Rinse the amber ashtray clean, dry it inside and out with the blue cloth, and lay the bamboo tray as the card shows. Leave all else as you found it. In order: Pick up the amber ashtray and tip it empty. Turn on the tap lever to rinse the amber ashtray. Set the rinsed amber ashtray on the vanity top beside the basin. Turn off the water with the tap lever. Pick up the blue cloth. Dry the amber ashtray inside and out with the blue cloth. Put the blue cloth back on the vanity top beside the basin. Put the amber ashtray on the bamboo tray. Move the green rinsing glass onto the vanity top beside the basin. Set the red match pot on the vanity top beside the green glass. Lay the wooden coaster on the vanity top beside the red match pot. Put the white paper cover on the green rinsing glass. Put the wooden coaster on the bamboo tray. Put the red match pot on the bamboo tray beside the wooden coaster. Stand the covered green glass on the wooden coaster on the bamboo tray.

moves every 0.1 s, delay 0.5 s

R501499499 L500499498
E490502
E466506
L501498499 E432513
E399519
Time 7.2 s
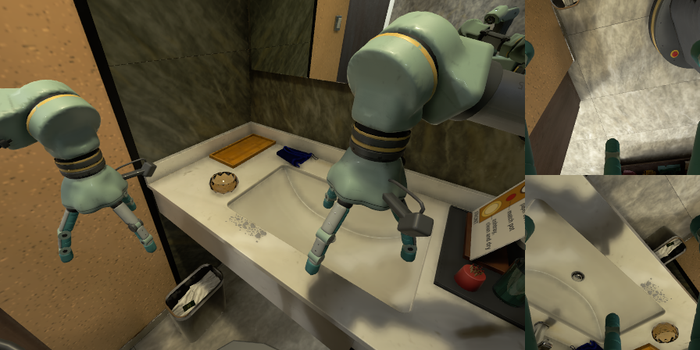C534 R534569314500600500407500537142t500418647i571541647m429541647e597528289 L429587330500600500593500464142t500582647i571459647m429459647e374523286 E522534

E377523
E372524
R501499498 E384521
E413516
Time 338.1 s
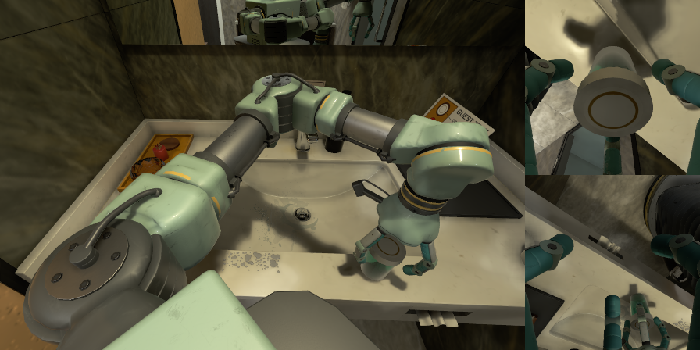C542 R615570267501600501400501493079t500452647i541523646m459524647e626523198 L560607313500600500525500597080t500548647i541476646m459476647e506550356 E548542

Lt500488500i490506500m510506500
Lt500488500i490506500m510506500
Lt500488500i490506500m511506500
Lt500498500i498501500m502501500
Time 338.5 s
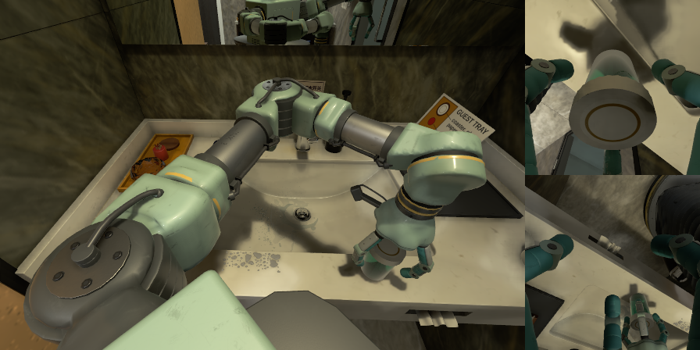C542 R615570267501600501400501494079t500452647i541523646m459524647e626523198 L560609313500600500525500597080t500548647i541476646m459476647e506551357 E548542

Lt500494499i493504499m507504498
Lt500492498i489506497m511507496
Lt500487496i485509495m516509494
hold
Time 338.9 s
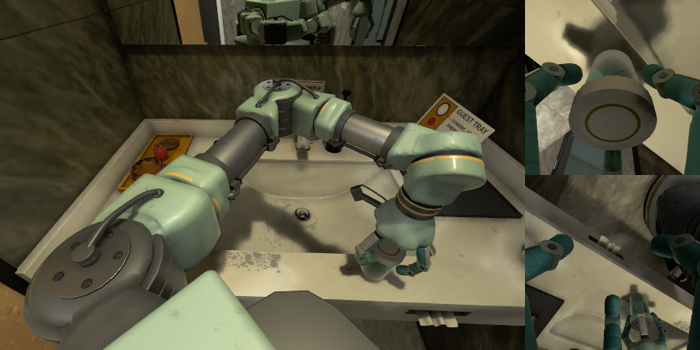C542 R615570267501600501400501493079t500452647i541523646m459524647e626523198 L560609313500600500525500597057t500536647i532482647m468482647e506551357 E548542

Lm514508495
Lt500490497
Li487507495
hold
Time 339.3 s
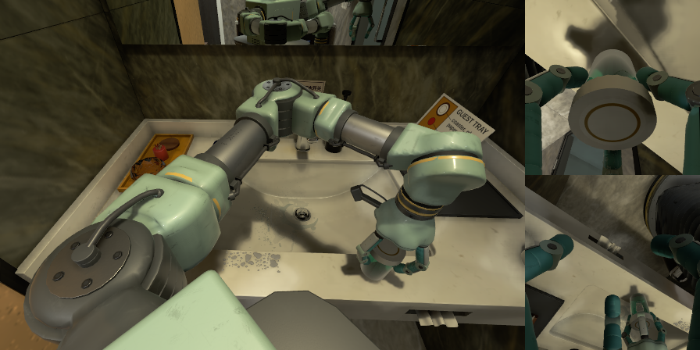C542 R615570267501600501400501494079t500452647i541523646m459524647e626523198 L560609313500600500525500597050t500533646i528484646m471483646e506551357 E548542

hold
L498489499
L498478501
L497463510
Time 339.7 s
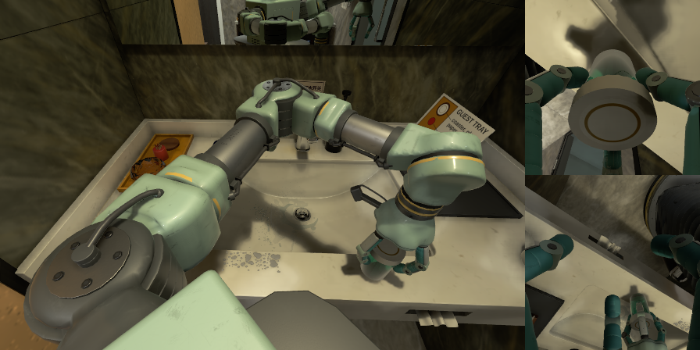C542 R615570267501600501400501493079t500452647i541523646m459524647e626523198 L560609313500600500525500597049t500532646i528484646m472483646e506551357 E548542

L494454523
L491455540
L487463554
L484470563
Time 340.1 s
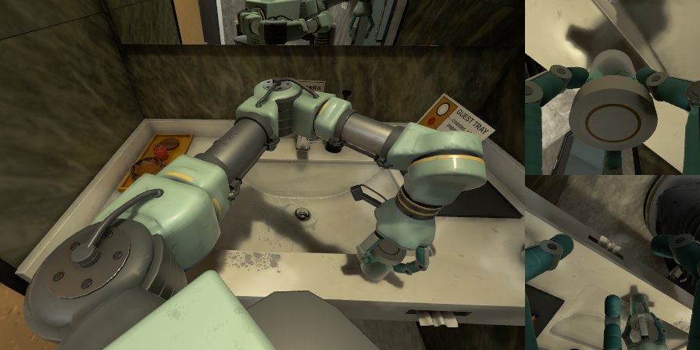C542 R615570267501600501400501493079t500452647i541523646m459524647e626523198 L560607313500600500525500597049t500532646i528484646m471483646e506549356 E548542

L482474567
L479473566
L477472565
L473471562
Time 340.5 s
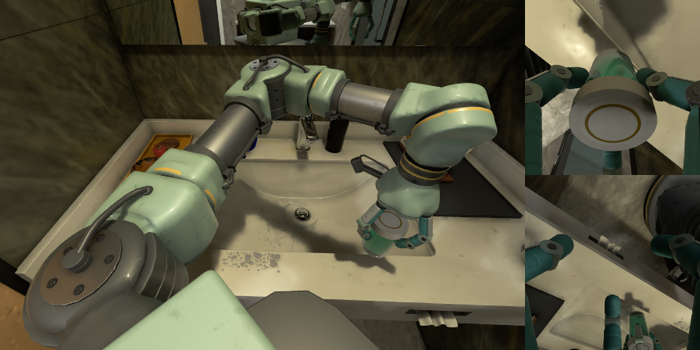C542 R615570267501600501400501493079t500452647i541523646m459524647e626523198 L558593323500600500525500597049t500532646i528484646m471483646e498540359 E548542

L470471561
L466473560
L463476559
L459481558
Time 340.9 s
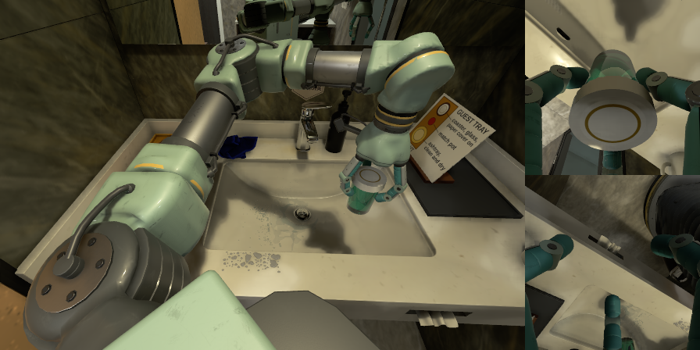C542 R615570267501600501400501494079t500452647i541523646m459524647e626523198 L552585345500600499525501597049t500532646i528484646m471483646e484534361 E548542

L456485556
L452490554
L450494553501500499500
L448497551
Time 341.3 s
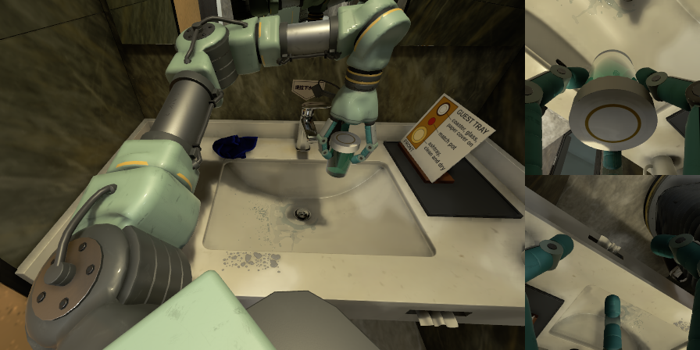C542 R615570267501600501400501493079t500452647i541523646m459524647e627523198 L542577364500600499525501597049t500532646i528484646m471483646e472529361 E548542

L446499550
L444501547
L442502545
L440504541
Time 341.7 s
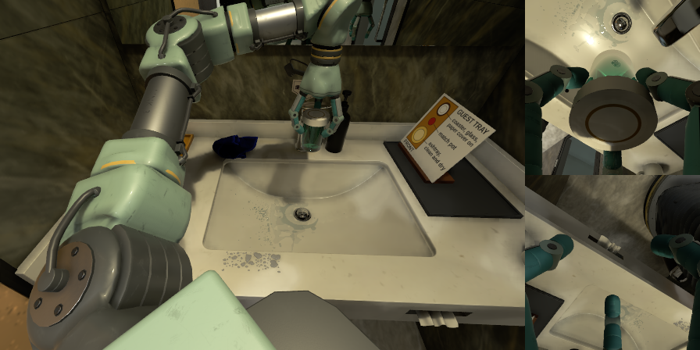C542 R615570267501600500400501493079t500452647i541523646m459524647e627523198 L527573383500600500525500597049t500532646i528484646m471483646e461527361 E548542

L438506538
L437508535i487506496
L436509533
L435509531
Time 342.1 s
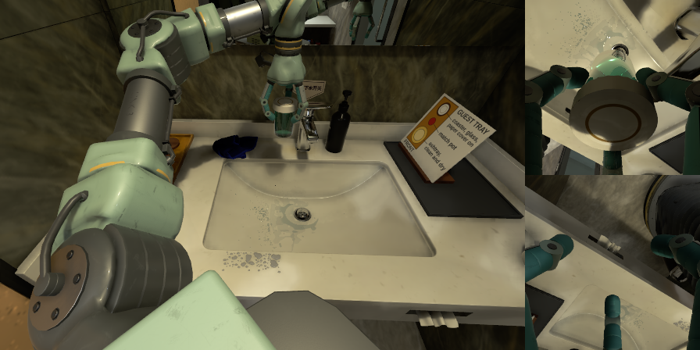C542 R615570267501600500400501493079t500452647i541523646m459524647e627523198 L509574399501600500525500597049t500532646i528484646m471483646e451529360 E548542

L434509528
L433509526
L432510524
L431509520
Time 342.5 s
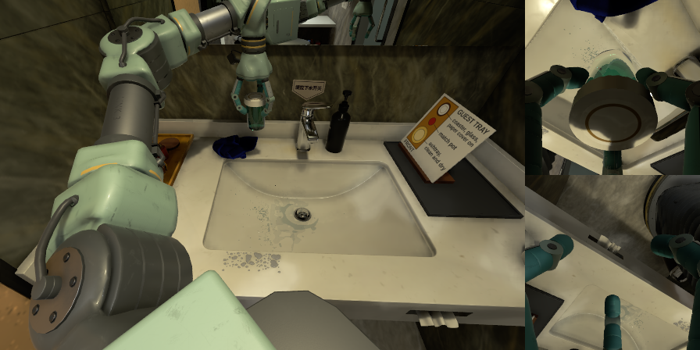C542 R615570267501600500400501493079t500452647i541523646m459524647e627523198 L489577411501600500525500597049t500532646i528484646m471483646e443532359 E548542

L430509517501500501500
L429508513502500501500
L428508510504500502500
L428508507505500502500
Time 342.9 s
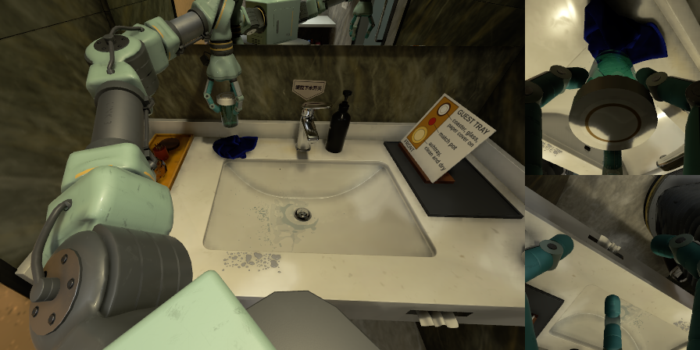C542 R616570267501600500400501493079t500452647i541523646m459524647e627523198 L468581420501600500525500597049t500532646i528484646m471483646e437534357 E548542

L427508504506500503500
L428508502507500503500
L432509500507500503500
L450513497
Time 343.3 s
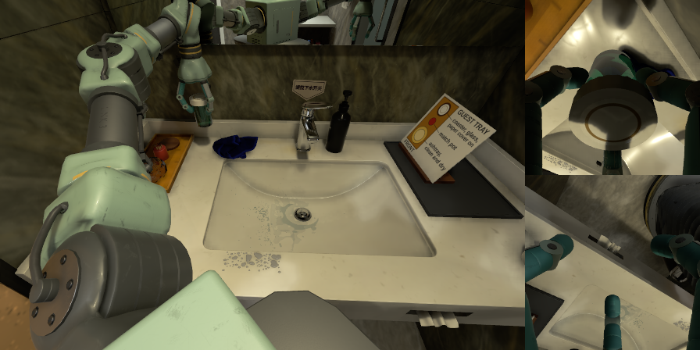C542 R616570267501600500400501493079t500452647i541523646m459524647e627523198 L445584426500600501525499597049t500532646i528484646m471483646e433537356 E548542

L470516494
L487513494
hold
hold
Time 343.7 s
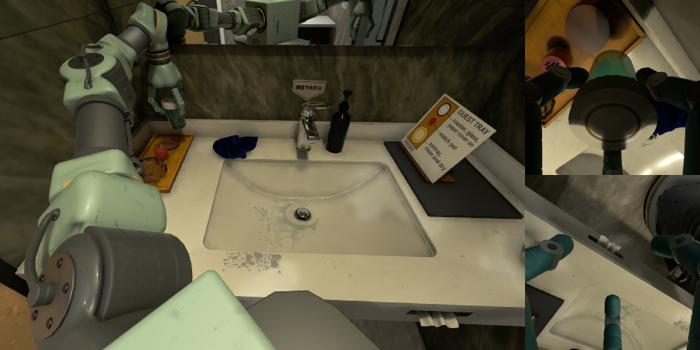C542 R616570267501600500400501493079t500452647i541523646m459524647e627523198 L421588428498600508525493596049t500532646i528483646m471483646e425541353 E548542

L501498497
hold
hold
hold
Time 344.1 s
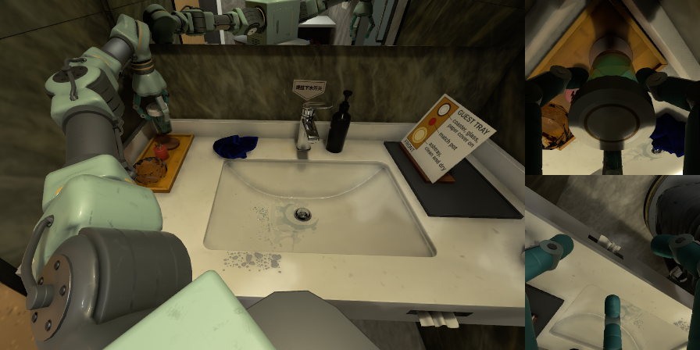C542 R616570267501600500400501494079t500452647i541523646m459524647e627523198 L414593427496599510526491596049t500532646i528483646m471483646e420544351 E548542

hold
hold
L501497496
L501496496
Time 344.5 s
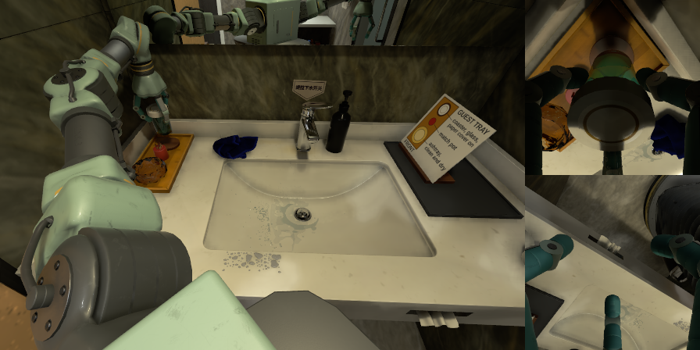C542 R616570267501600500400501494079t500452647i541523646m459524647e627523198 L414593427496599510526491596049t500532646i528483646m471483646e420545351 E548542

hold
hold
hold
L500501498500498500500
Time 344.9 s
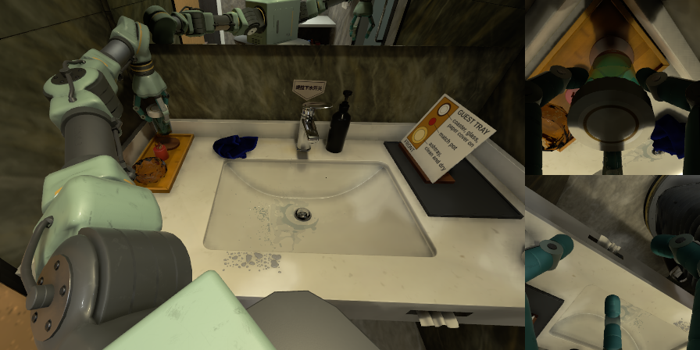C542 R616570267501600500400501493079t500452647i541523646m459524647e627523198 L414593427496599510526491596049t500532646i528483646m471483646e420545351 E548542

L500505498499496499500
L500511499498491498500
L500517500497487498500
L499520501497486498500
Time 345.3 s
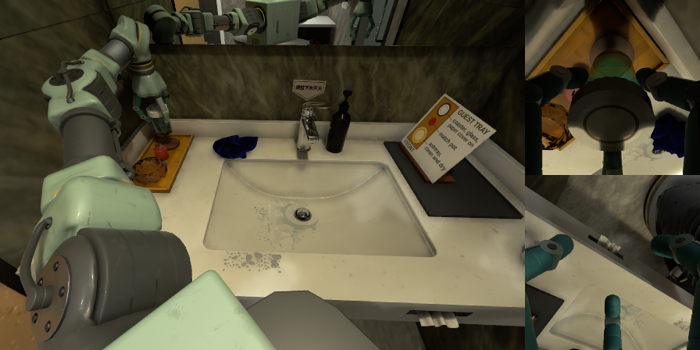C542 R616570267501600500400501493079t500452647i541523646m459524647e627523198 L414593426496599510525491596049t500532646i528483646m471483646e419545350 E548542

L499520501497488498500
L499517500498492498500
L500512499
L500507498
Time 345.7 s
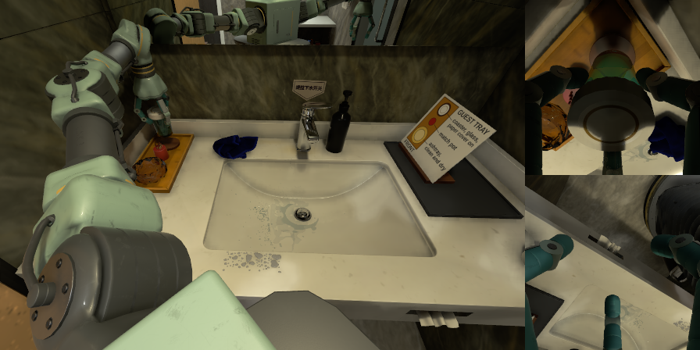C542 R616570267501600500400501494079t500452647i541523646m459524647e627523198 L414596427497600508518493598049t500532646i528483646m471483646e422545352 E548542

L500504498t500492498i490505497m511505497
Lt500497499i496502499m504502499
Lt500501500i501500500m499500500
Lt500502500i502499500m498499500
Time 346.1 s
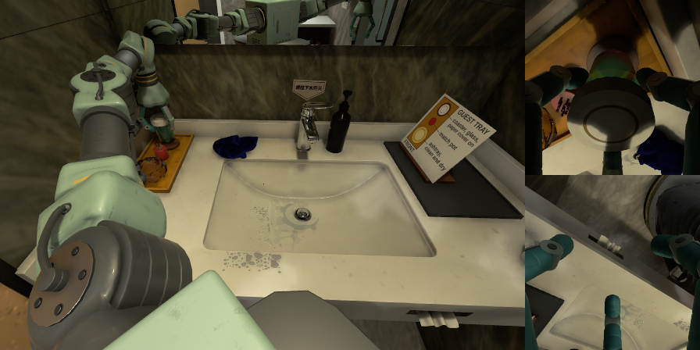C542 R616570267501600500400501493079t500452647i541523646m459524647e627523198 L414603427499600504507496600049t500532646i528483646m471483646e427547355 E548542

Lt500503500i503498500m497499500
Lt500504500i503498500m497498500
Lt500513500i510494500m490494500
Lt500513500i510494500
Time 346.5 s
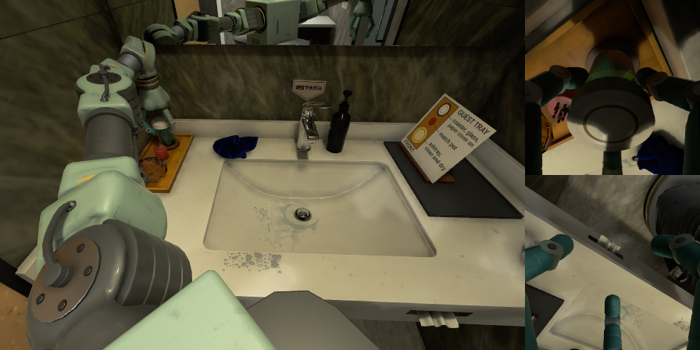C542 R616570267501600500400501493079t500452647i541523646m459524647e627523198 L414605428499600504506496600051t500533646i529483646m471483646e428548355 E548542

Lt500509500
Lm496498500
hold
hold
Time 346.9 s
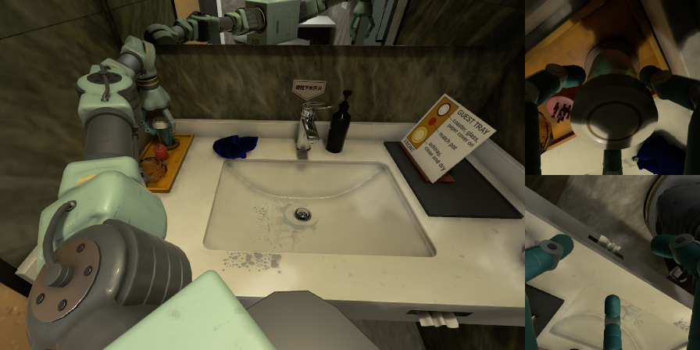C542 R616570267501600500400501494079t500452647i541523646m459524647e627523198 L414605428499600504507496600062t500539646i533481646m466481646e428548355 E548542

L500494497
L500489497
L500481497501499500500
L501473497501499501500
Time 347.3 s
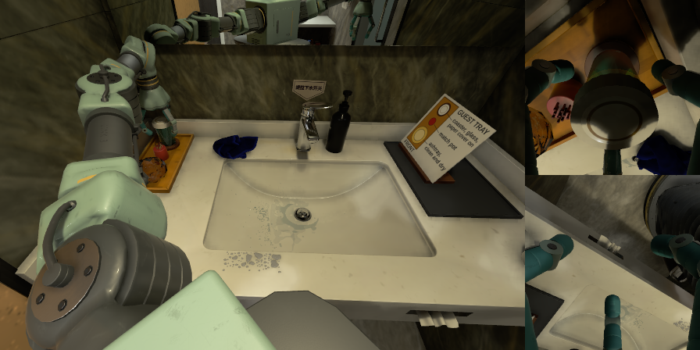C542 R616570267501600500400501493079t500452647i541523646m459524647e627523198 L414605428499600504507496600079t500548646i541476646m459476646e428548355 E548542

L501468497
L502464495501500501500
L506458491500500500500
L512452486498500499500
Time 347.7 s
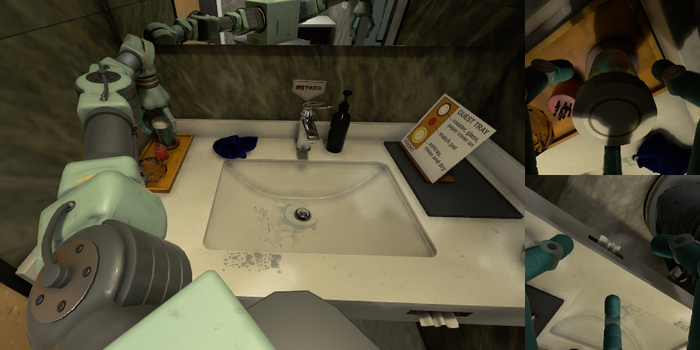C542 R616570267501600500400501493079t500452647i541523646m459524647e627523198 L414602427499600505506495600080t500548646i541476646m459476646e428547355 E548542

L521451479497502499500
L529455474497503499500
L537461469497505499500
L542465466498506500500
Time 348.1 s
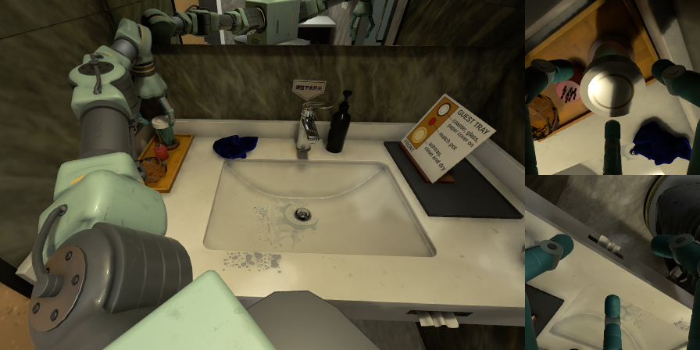C542 R616570267501600500400501493079t500452647i541523646m459524647e627523198 L414592427498600506506494600080t500548646i541476646m459476646e427542354 E548542

L547467464498507500500
L549468463499508500500
L550469462499508499500
L550469462499508499500
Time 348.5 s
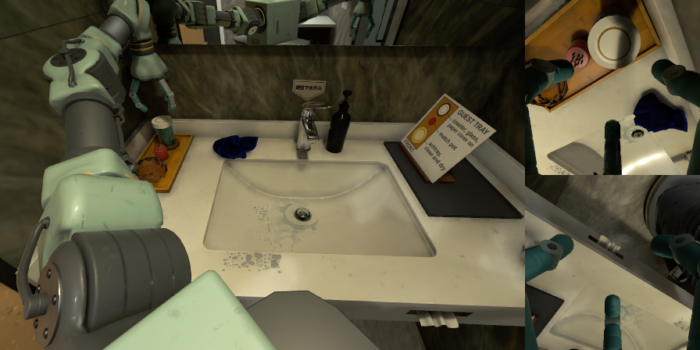C542 R616570267501600500400501493079t500452647i541523646m459524647e627523198 L422577420499600503508497600080t500548646i541476646m459476646e421537351 E548542

L549469462498508499500
L547469463498508500500
L540473468498507500500
L531479475499505500500
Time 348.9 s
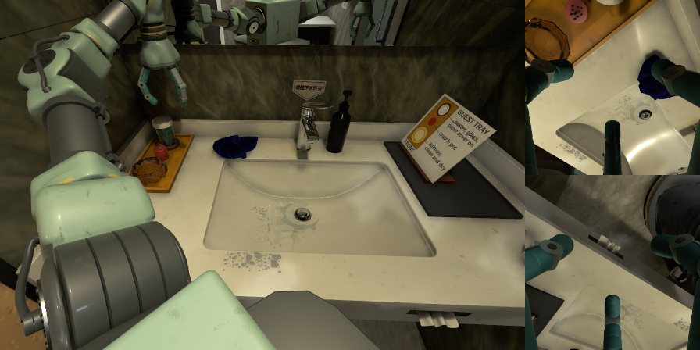C542 R616570267501600500400501493079t500452647i541523646m459524647e627523198 L438567410499600502517498599080t500548646i541476646m459476646e417536347 E548542

L519487484
L509493491500502499500
hold
hold
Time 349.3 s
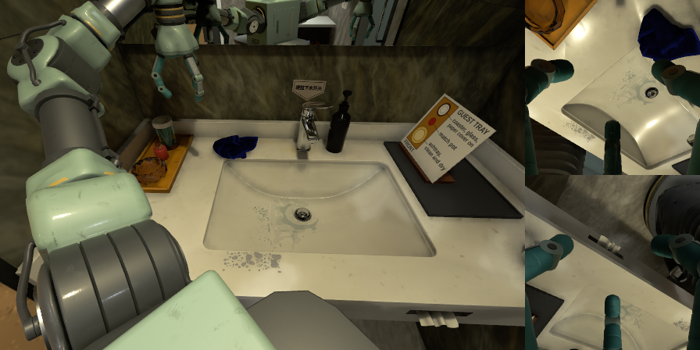C542 R616570267501600500400501494079t500452647i541523646m459524647e627523198 L453558399499600501525500597080t500548646i541476646m459476646e418531347 E548542

hold
hold
hold
hold
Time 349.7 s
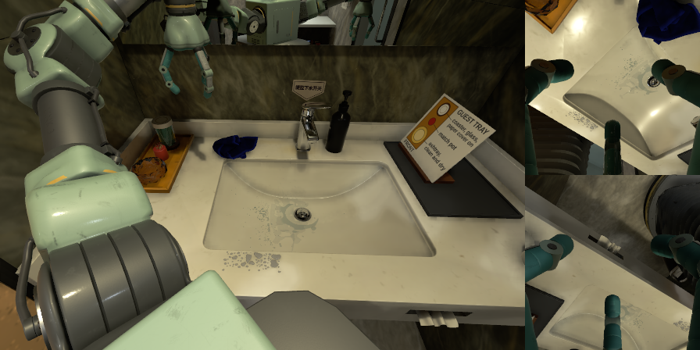C542 R616570267501600500400501494079t500452647i541523646m459524647e627523198 L458555395500600500528500596080t500548646i541476646m459476646e419529347 E548542

hold
hold
hold
hold
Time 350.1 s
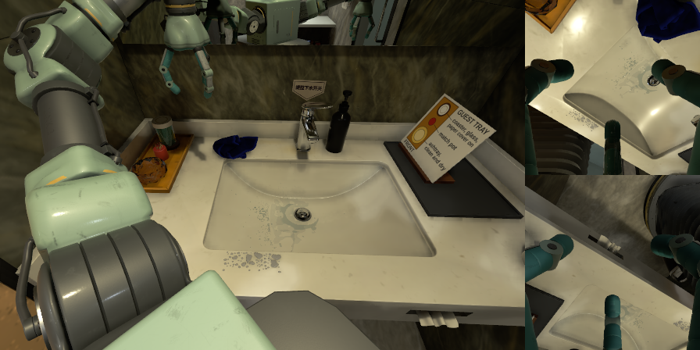C542 R616570267501600500400501493079t500452647i541523646m459524647e627523198 L458555395500600500528500596080t500548646i541476646m459476646e419529347 E548542

hold
hold
hold
hold
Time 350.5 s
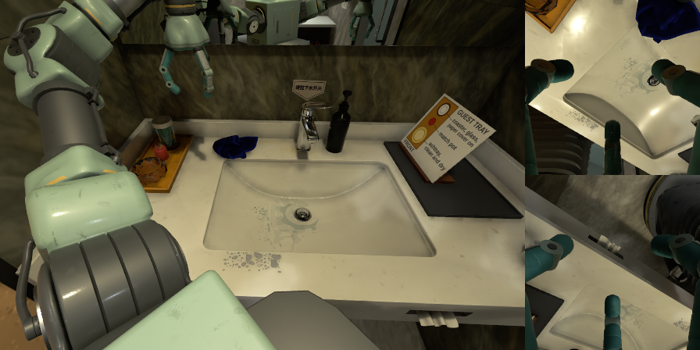C542 R616570267501600500400501493079t500452647i541523646m459524647e627523198 L458555395500600500528500596080t500548646i541476646m459476646e419529347 E548542

hold
hold
hold
hold
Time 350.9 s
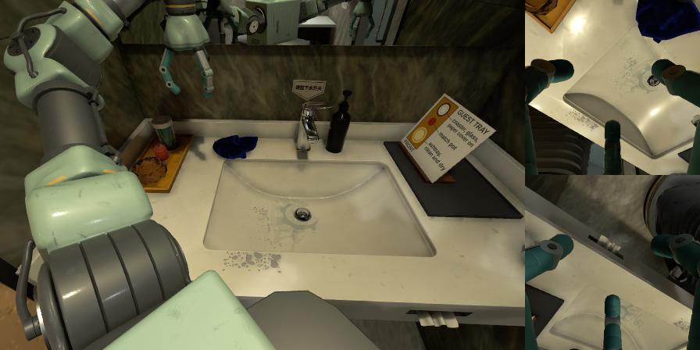C542 R616570267501600500400501493079t500452647i541523646m459524647e627523198 L458555395500600500528500596080t500548646i541476646m459476646e419529347 E548542

hold
hold
hold
hold
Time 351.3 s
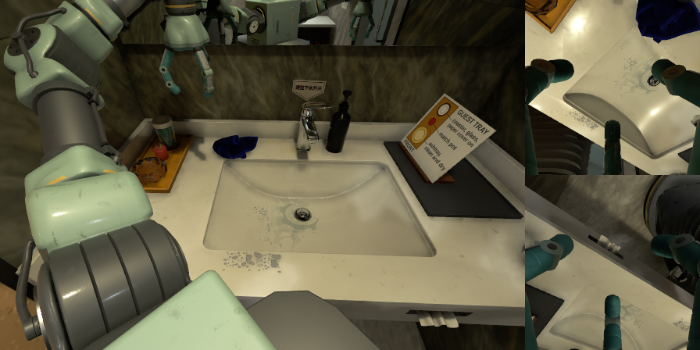C542 R616570267501600500400501494079t500452647i541523646m459524647e627523198 L458555395500600500528500596080t500548646i541476646m459476646e419529347 E548542

done
